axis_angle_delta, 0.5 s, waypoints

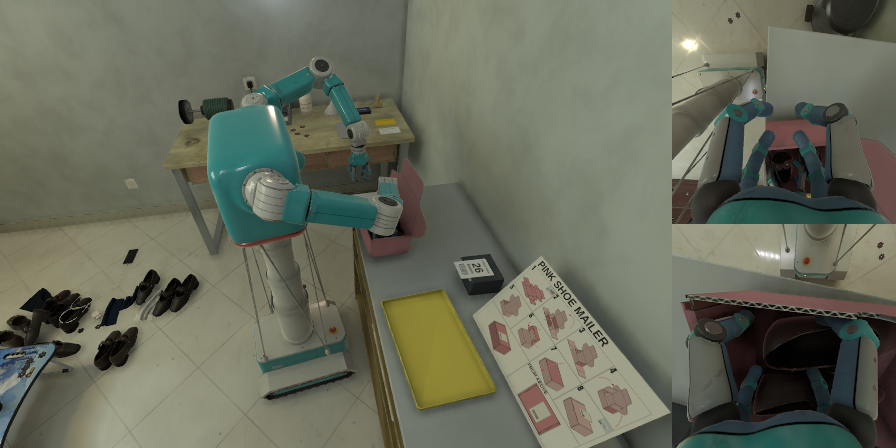R 405 -81 888, -17 -14 -98, 66 72 -21, 86, tips 0 -49 123, 51 0 123, 0 50 123, -49 0 123. L 409 189 992, 1 0 -100, 73 68 0, 37, tips 0 25 123, 25 0 123, 0 -25 123, -25 0 123. Base. Camera 53 -998 1842, 14 73 -67, 97 -25 -6

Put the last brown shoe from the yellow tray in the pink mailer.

right position: 0.1 -0.2 4.3; rotation: 0.54 0.81 -0.23 0.1; gripper: 8.7; thumb: 0.0 0.0 0.0; index: -0.1 0.0 -0.1; middle: 0.0 0.0 0.0; ring: 0.0 0.0 0.0
left position: 0.0 0.0 0.0; thumb: 0.0 0.1 0.0; index: 0.0 0.0 0.0; middle: 0.0 0.0 0.0; ring: -0.1 0.0 0.0
base: 0.0 0.0 0.0
